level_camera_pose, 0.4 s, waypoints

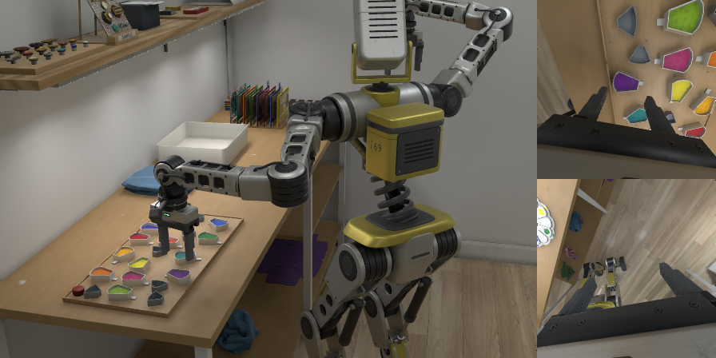R 425 434 2085, 0 100 0, 88 0 47, 110. L -236 723 1399, 0 100 0, -84 0 55, 65. Base. Camera 1588, -1 36 93, 100 2 0
R606609771500600500588500547110 L441681600500600500416500555065 B500500500

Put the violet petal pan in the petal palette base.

L441694598500600500412500548065
